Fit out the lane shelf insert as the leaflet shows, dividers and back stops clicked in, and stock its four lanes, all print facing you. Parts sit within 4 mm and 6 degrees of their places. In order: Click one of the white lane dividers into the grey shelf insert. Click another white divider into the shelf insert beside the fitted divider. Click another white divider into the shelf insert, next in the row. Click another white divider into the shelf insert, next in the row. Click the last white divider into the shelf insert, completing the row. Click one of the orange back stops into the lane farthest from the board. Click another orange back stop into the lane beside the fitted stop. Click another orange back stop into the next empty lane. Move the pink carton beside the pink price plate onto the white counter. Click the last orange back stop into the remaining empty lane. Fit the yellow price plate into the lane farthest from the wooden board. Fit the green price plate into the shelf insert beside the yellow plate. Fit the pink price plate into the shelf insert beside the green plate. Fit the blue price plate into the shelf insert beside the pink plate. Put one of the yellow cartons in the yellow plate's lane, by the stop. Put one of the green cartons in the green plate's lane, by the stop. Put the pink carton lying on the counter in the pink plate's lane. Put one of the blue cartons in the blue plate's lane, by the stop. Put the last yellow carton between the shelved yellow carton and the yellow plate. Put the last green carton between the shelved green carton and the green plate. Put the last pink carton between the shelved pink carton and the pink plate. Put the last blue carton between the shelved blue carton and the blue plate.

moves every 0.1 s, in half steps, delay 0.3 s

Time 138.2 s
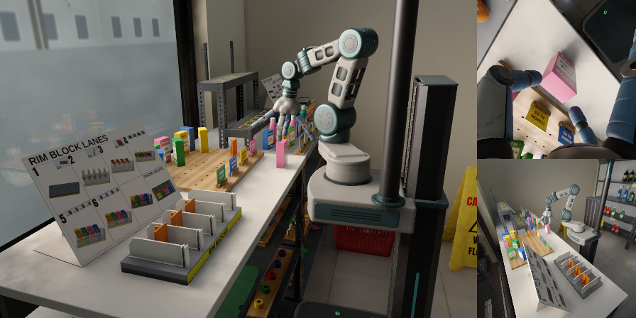C518 R540596620484598506466500406064t500459658i624500638m500541657r377500639e595508565

Rt500485504i491500507m500515504r508500506
Rt500468504i481500514m500534504r519500513
Rt500459500i474500516m500542500r525500516
Rt500465496i478500513m500537496r522500513
Ri486500507r514500507
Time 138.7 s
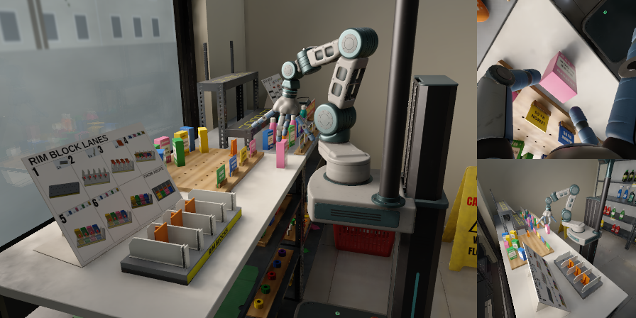C518 R539596620484598506466500406073t500453659i622500640m500546659r379500641e595508565

hold
hold
hold
R498486502500502500500t500511500i488500500m500489500r512500500
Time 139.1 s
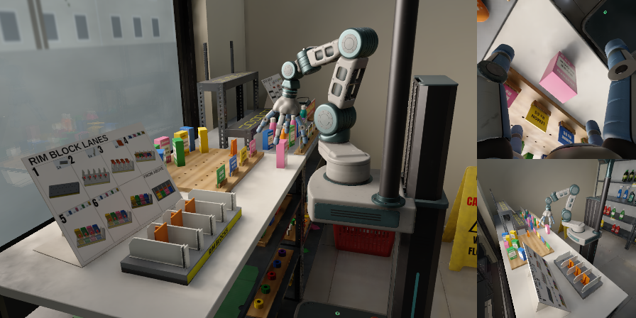C518 R539596620484598506466500406160t500409659i596500657m500590659r404500657e595508565

R494470503500504500500i488500500
R479454512498510498500t500510499i489500499m500489499r511500499
R462442523496518498500t500510499i490500499m500490499r511500499
R441444535494524495500t500511500i489500500m500489500r511500500
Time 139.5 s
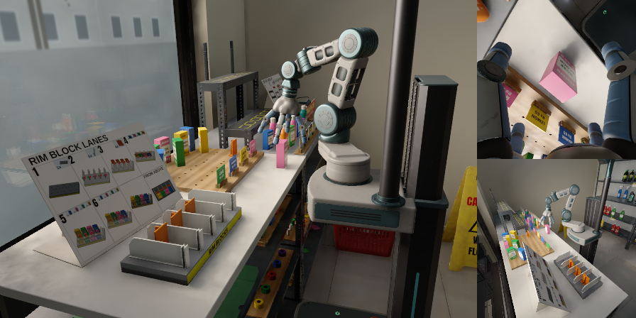C518 R539596620484598506466500406160t500408658i593500658m500592658r407500658e595508565

R428452543495530493500t500511500i488500500m500488500r512500500
R419466549495532493500t500512500i488500500m500488500r513500500
R419476549497534494500t500511500i488500500m500489500r512500500
R419490547497536494500t500511500i488500500m500488500r512500500
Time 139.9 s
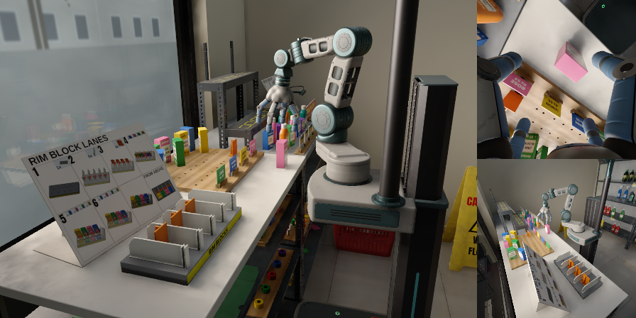C518 R532584625486599506454499411131t500426658i576500657m500575658r425500657e589507569

R419502547496536496500t500512500i488500500m500488500r512500500
R419518547496534496500t500512500i488500500m500488500r512500500
R421530547496534496500t500512500i488500500m500488500r512500500
R424546543496532496500t500512500i488500500m500488500r512500500
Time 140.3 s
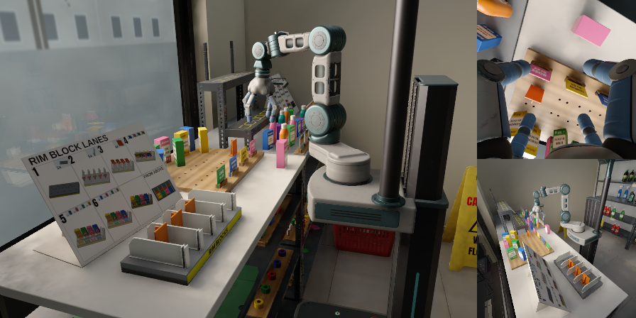C518 R515578635493600504434498425102t500440658i561500657m500562658r440500657e571505581

R432560542496532496500t500513500i488500500m500488500r512500500
R447570533498526496500t500513500i488500500m500487500r512500500
R462572525498520498500t500513500i488500500m500487500r512500500
R479558512500512500500t500513500i488500500m500487500r512500500
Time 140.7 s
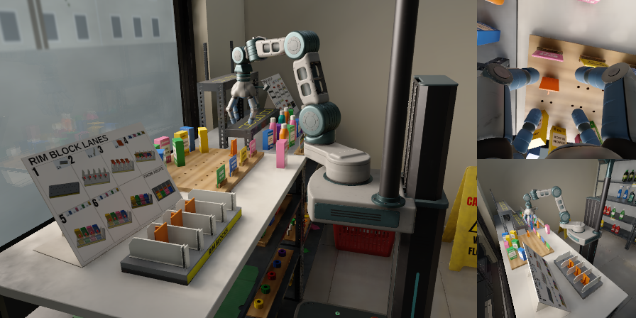C518 R499584644497600502417499444072t500456658i547500658m500547658r454500658e551509593

R493540505t500506500i488500500m500487500r512500500
R500518500t500505500i495500500m500494500r505500500
Ri494500500m500495500r505500500
R500502500t500504499i496500499m500496499r504500499
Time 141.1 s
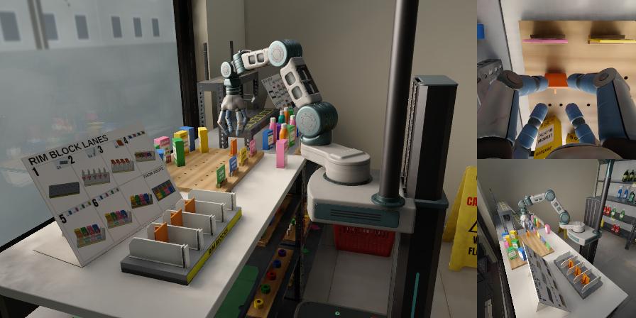C518 R490598650500600499409500458040t500473658i533500658m500532658r468500658e540516601

Rt500506497i491500496m500490496r509500496
R500500500t500499500i498500500m500499500r501500500
R500504500t500498501r499500501
R500516500t500497501
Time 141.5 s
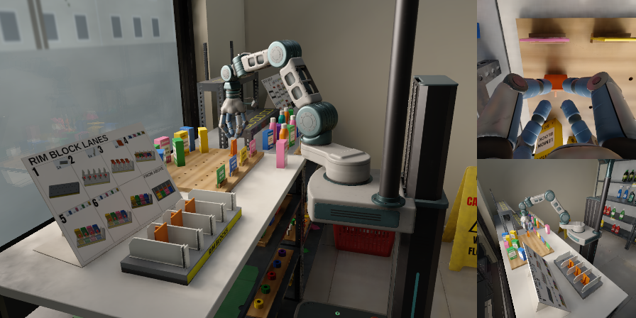C518 R490601650500600500409500458027t500478658i524500658m500524658r476500657e540516601

R500528502
R498536502
R498538502
R500532500
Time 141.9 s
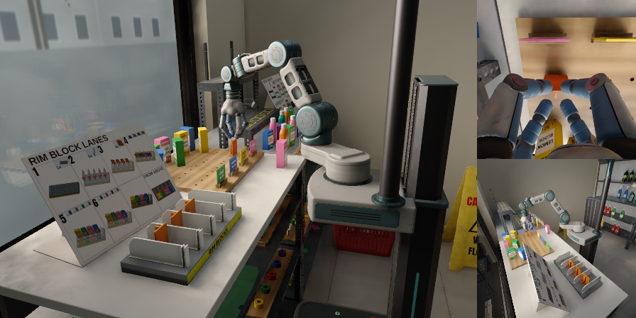C518 R490601650500600500409500458024t500478657i522500657m500521657r478500657e540516601

R500520500
R500508500
hold
hold
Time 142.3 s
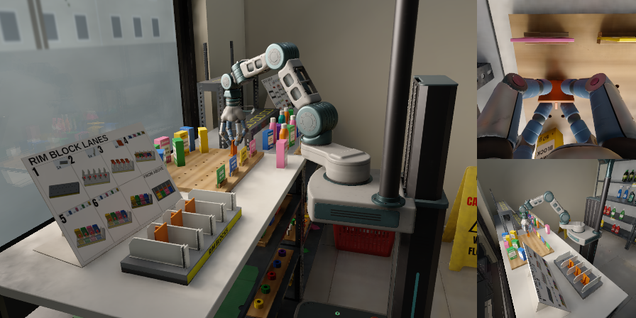C518 R490610650500600500409500458026t500478657i522500657m500522658r478500657e538518603

hold
Rt500505500i495500500m500495500r505500500
hold
Rt500505500i495500500m500495500r505500500
Rt500505500i495500500m500495500r505500500
Rt500505500i495500500m500495500r505500500
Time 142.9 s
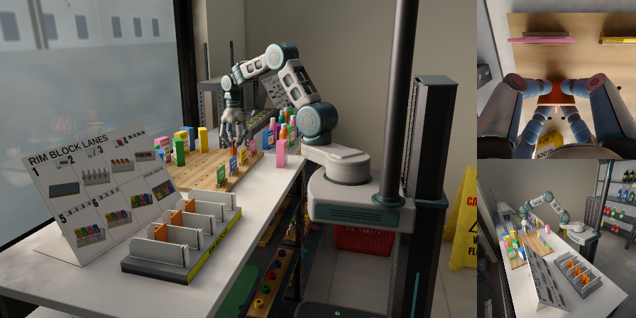C518 R490611650500600500409500458024t500479657i522500658m500521658r479500657e538518603

Rt500505500i495500500m500494500r505500500
Rt500500499i497500500m500499500r500500499
Rt500510494i484500491m500483490r516500491
Rt500520487i470500479m500468478r531500479
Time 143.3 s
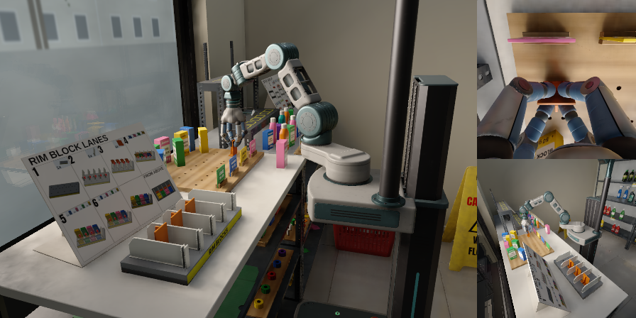C518 R490611650500600500409500458011t500485658i515500658m500515658r484500658e538518603

Rt500527481i461500467m500460466r540500467
Rt500525483i463500469m500461467r539500468
Rt500524484m500461468r538500469
Ri464500470
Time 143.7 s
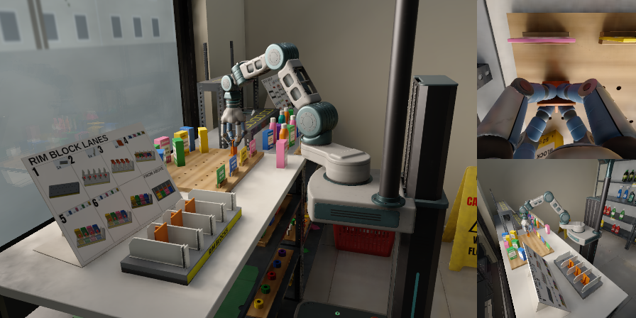C518 R490611650500600500409500458006t500488656i512500657m500513657r487500657e538518603

Rt500523484
hold
R502496500
R500482500
R500466496
R498450482
R493440463502500500500
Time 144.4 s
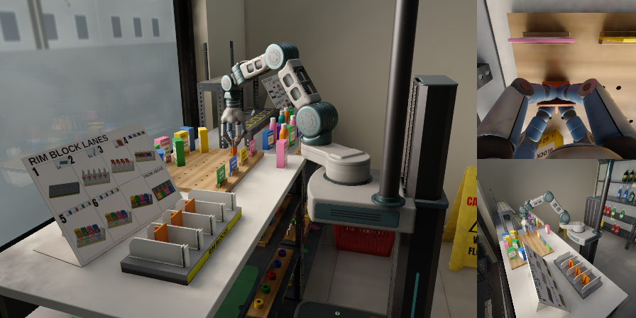C518 R490610650500600500409500458004t500489655i511500656m500512657r487500656e538518603

R488442435502500502500
R485452408502500502500
R484462394502500502500
R480470390502500504500
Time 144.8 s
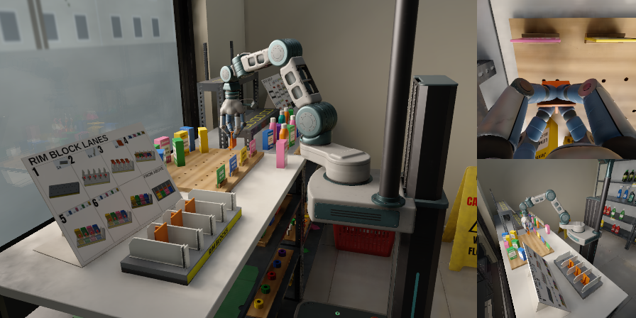C518 R489599645499600501409500458004t500489655i511500656m500512657r487500656e540515599

R480476388502500504500e529480444
R482480388
R484480388500500502500t500522485m499461467
R482482388500500504500
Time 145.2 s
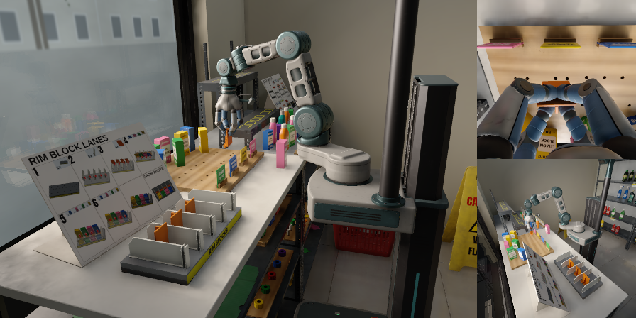C518 R485592623496600503409498458004t500489655i511500656m500512657r487500656e546508585

R485482386500500504500
R485484386498498504500
R485486386498498504500
R485486386498500504500
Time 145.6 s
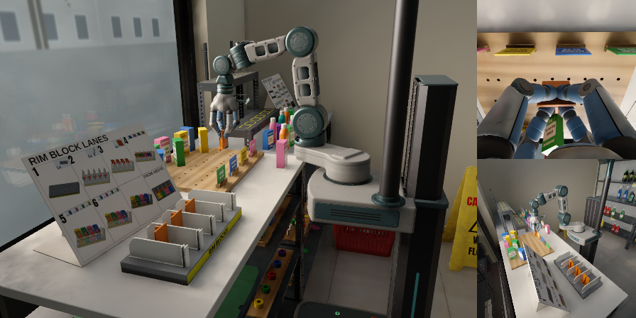C518 R482588599493600505409496458004t500489655i511500656m500512657r487500656e552505574

R485484386497500506500
R485486386t500522486m499461468r538501469
R486486388498500504500m499461468r538501469
R484486388496500504500m499461468r538501469
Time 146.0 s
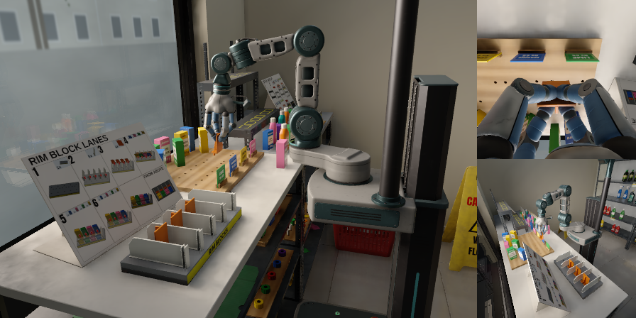C518 R478584574490599504410493458004t500489655i511500656m500512657r487500656e555505566

R484486388m499461468r538501469
R484486388496500500500i464501470m499461467r538501469
R485488386496500500500i464501470m499461467r538501469
R485492386496498500500i464501470m498461467r538501469
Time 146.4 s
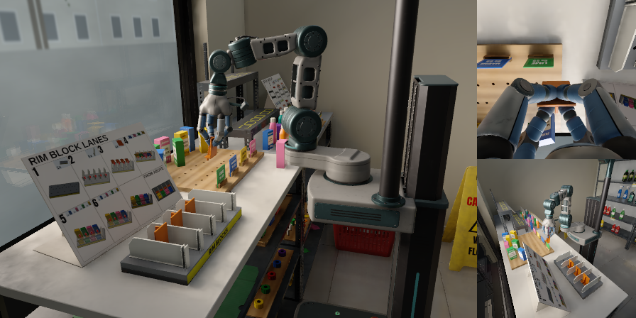C518 R475581550487599502410489458004t500489655i511500656m500512657r487500656e554505561

R484504388496498498500i464501470m498461467r538501469
R484518390497500494500t499522486i464501470m498461467r538501469
R485538400497500492500t499522486i464501470m498461467r538501469
R488556416499500490500i464501470m498461467r538501469
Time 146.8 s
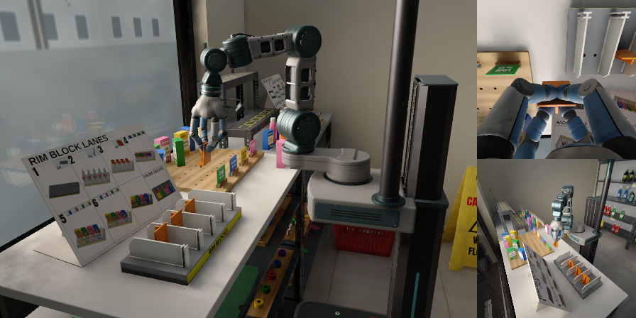C518 R472579526487599500410489458004t500489655i511500656m500512657r487500656e548505553

R491576441501500490500i464501470m498461467r538501469
R493584463501500490500i464501471m498461467r538501469
R498572484499500492500i464501471m498461467r538501469
R498550498498498496500i464501471m498461467r538501469
